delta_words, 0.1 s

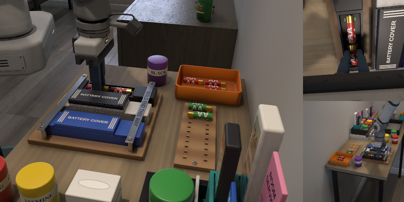R -112 337 598, 0 100 0, -19 0 -98, 15. Camera 376, 1 53 85, 100 -2 0

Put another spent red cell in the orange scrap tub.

R down 3 tipaway 0
